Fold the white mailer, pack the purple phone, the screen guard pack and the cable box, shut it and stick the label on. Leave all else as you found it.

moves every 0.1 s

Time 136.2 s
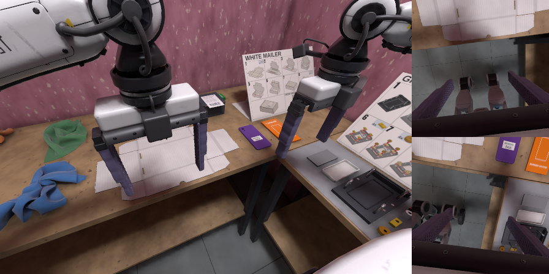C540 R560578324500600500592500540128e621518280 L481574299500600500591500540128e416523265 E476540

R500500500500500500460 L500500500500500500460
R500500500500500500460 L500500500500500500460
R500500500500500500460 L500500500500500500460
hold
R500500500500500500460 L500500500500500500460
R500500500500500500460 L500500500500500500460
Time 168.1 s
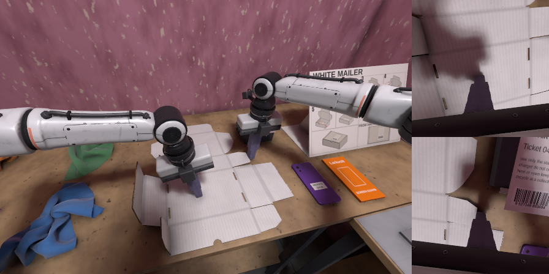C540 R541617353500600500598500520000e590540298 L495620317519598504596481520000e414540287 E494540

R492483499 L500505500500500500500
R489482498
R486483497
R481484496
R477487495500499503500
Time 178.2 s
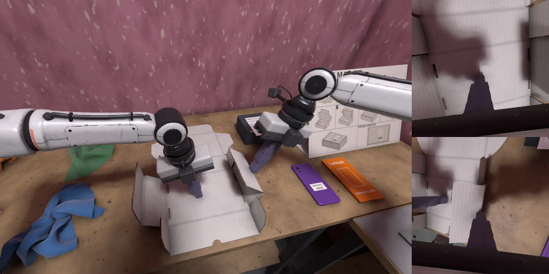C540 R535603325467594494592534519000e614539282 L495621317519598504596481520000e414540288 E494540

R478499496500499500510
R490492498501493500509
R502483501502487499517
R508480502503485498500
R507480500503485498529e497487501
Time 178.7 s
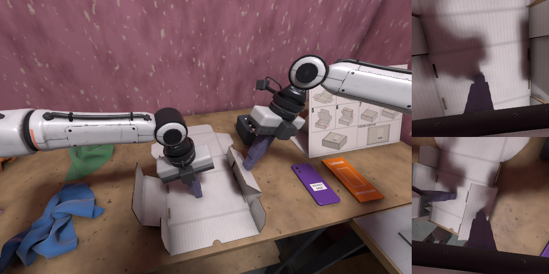C540 R530596324470595491588531534000e610537285 L495621317519598504596481520000e414540288 E494540

R504481497503485498500e496489502
R501482494503484498522e495492503 L502504499500500499500
R500486493503485498500e495493503 L508495501500500496500
R500490492503486498508e496493502 L516486503501500492500
R500494489503486498500 L525488506503500487500
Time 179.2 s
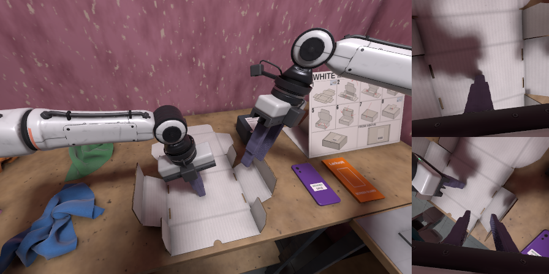C540 R531588321475596489578526558047e608532286 L497619317522597505595477520000e413540287 E494540

R501497487503484497508 L532494507504500483500
R502500487503483497500 L534498508504500482500
R503503486503483498506 L533499508504500483500
R503504486503484498500 L524506505503500488500
R503504486503484498507 L514514503502500492500
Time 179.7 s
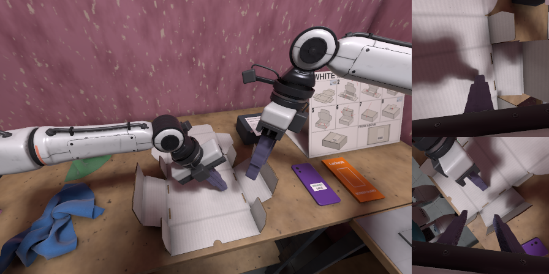C540 R531588313484598489555518582061e608532286 L515618321550586511584449517000e412550286 E494540

R503504487503484498500 L506516501e500509499
R503504487503484498507 L501513501e502506500
R504505487504483498500 L500512500e502505500
R504507487504482497504
R503508488503483497500
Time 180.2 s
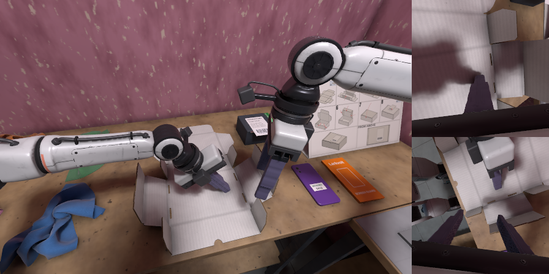C540 R533590306491599493526509596079e609532286 L517621322554583512581444517000e412553286 E494540

R502508490503484498500
R502508493503485498500
R502509494502486498500
R502512495502486498500e498500501
R502514496502486498503
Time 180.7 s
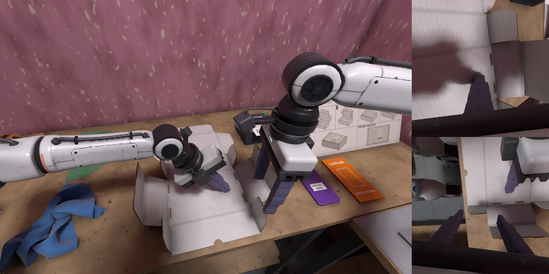C540 R534595301497600496498503600079e609533286 L517621322554583512581444517000e412553286 E494540

R501514497503486498500
R501514498503486499500
R501510499501491499500
hold
R500501501500500500500
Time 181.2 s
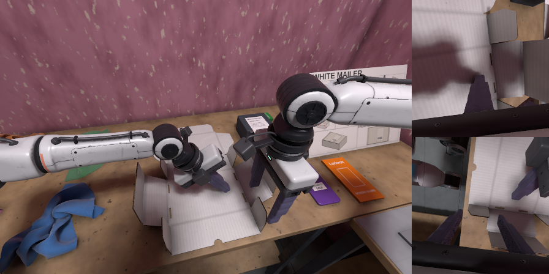C540 R534600300500600500479500598082e608535287 L517620322554583512581444517000e412553286 E494540

hold
hold
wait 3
R501501502
hold
hold
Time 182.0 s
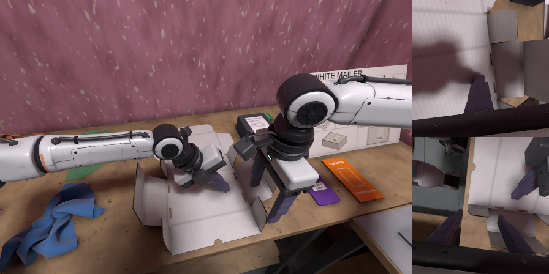C540 R535601300500600500479500598082e608535287 L517620322554583512581444517000e412553286 E494540

hold
R501513501
R501525502
R501530502
R501528502
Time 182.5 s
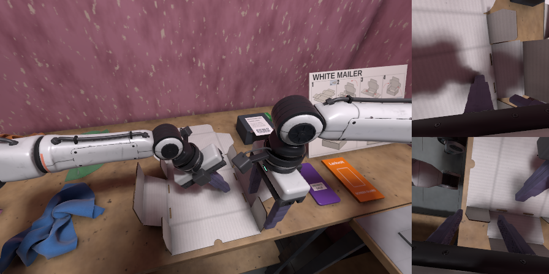C540 R535610300500600500480500598082e609539287 L517620322554583512581444517000e412553286 E494540

R500517503
R500505505
R499499506
R499497506
R498494509
